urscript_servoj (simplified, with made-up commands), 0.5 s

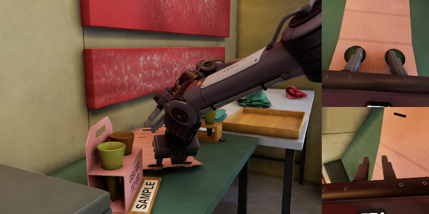R joints 28 21 -31 69 -35 -24 -68, 657 -100 74, 58 44 -69, -45 -52 -72, 26. L joints 42 34 -72 72 -31 -1 -139, 552 56 16, 31 -61 -73, -89 -45 0, 53. Torso joints 780. Base. Camera 354 839 334, 27 -94 -19, -96 -27 -1
right: servoj([0.4813, 0.3726, -0.5398, 1.2016, -0.6110, -0.4263, -1.1789])
right: rq_move(196)
left: servoj([0.7308, 0.6012, -1.2645, 1.2635, -0.5470, -0.0161, -2.4211])
left: rq_move(131)
set_torso([0.780])
set_base([0.000, 0.000, 0.0000])

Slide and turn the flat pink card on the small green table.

right: servoj([0.4816, 0.3723, -0.5400, 1.2007, -0.6108, -0.4260, -1.1792])
left: servoj([0.7312, 0.6004, -1.2649, 1.2594, -0.5469, -0.0131, -2.4226])
left: rq_move(169)
set_base([0.000, 0.000, -0.0001])
